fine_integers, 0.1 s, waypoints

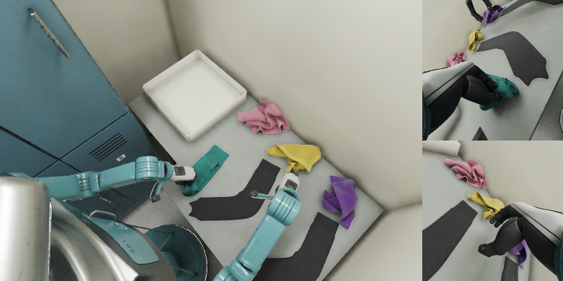R 541 -298 903, 0 0 -100, 100 0 0, 60, tips 15 9 124, 21 84 125, 4 84 125. L 381 12 849, -6 3 -100, -79 62 6, 2, tips 15 -35 125, 22 -52 126, 4 -53 125. Base. Camera 266 -257 1744, 31 30 -90, 57 -82 -7
54112,-29766,90285,22206,22210,-11,5957,1532,947,12415,2106,8405,12544,393,8403,12501,38097,1179,84926,13590,-27876,-779,249,1517,-3507,12516,2230,-5247,12620,429,-5265,12527,0,0,0

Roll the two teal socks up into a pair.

54069,-29846,90226,22202,22227,-6,5948,1518,976,12414,2109,8437,12542,391,8457,12480,38754,960,85587,14304,-26812,-2402,0,1888,-6713,11061,1877,-3134,11556,486,-4190,11946,2,1,1
